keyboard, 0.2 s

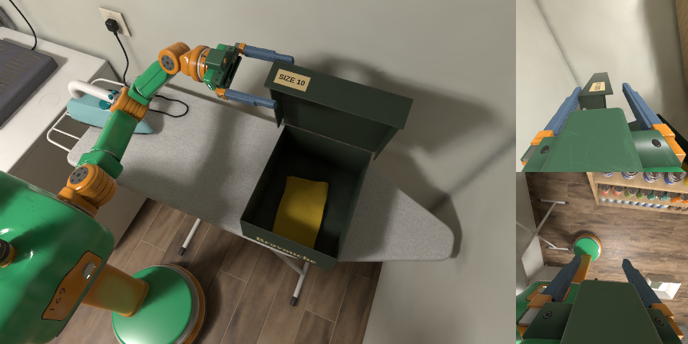R -263 554 -140, 0 100 0, -40 0 -92, 80. L 27 445 425, 90 -12 -42, -37 29 -88, 78. Camera 1722, -2 88 47, 100 2 0

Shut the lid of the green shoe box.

L> a8 f11 s23 i5 e4 l5
